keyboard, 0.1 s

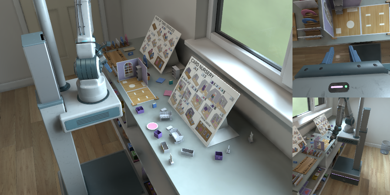R -280 854 1563, 39 91 16, 37 0 -93, 45. Base. Camera 1710, -3 57 82, 100 5 0

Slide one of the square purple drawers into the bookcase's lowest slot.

> a1 f1 s1
